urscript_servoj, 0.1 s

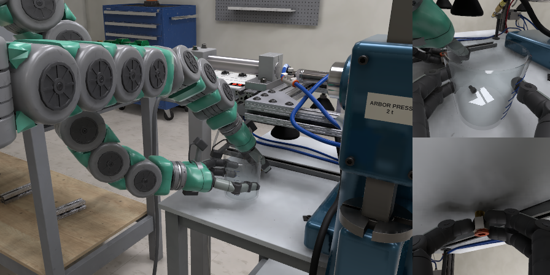R joints -19 31 -2 2 -30 18 -31, 961 14 11, 58 -18 -79, 39 92 7, 13, tips 0 -18 130, 12 12 131, -12 13 131. L joints -26 23 12 27 -12 -24 82, 823 -36 41, 93 -30 -23, -31 -95 0, 74, tips 0 49 145, 12 -42 147, -12 -42 147. Camera 191 -585 445, 65 68 -35, 72 -69 0
servoj([-0.3338, 0.5449, -0.0299, 0.0321, -0.5200, 0.3065, -0.5363]) # right
rq_move(228) # right
set_thumb([0.000, -0.018, 0.130]) # right
set_index([0.012, 0.012, 0.131]) # right
set_middle([-0.012, 0.013, 0.131]) # right
servoj([-0.4557, 0.3959, 0.2059, 0.4637, -0.2105, -0.4134, 1.4337]) # left
rq_move(105) # left
set_thumb([0.000, 0.049, 0.145]) # left
set_index([0.012, -0.042, 0.147]) # left
set_middle([-0.012, -0.042, 0.147]) # left

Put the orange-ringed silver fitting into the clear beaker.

servoj([-0.3336, 0.5451, -0.0298, 0.0320, -0.5192, 0.3066, -0.5371]) # right
rq_move(236) # right
set_thumb([0.000, -0.014, 0.128]) # right
set_index([0.012, 0.012, 0.130]) # right
set_middle([-0.012, 0.010, 0.130]) # right
rq_move(135) # left
set_thumb([0.000, 0.043, 0.145]) # left
set_index([0.012, -0.036, 0.146]) # left
set_middle([-0.012, -0.036, 0.147]) # left
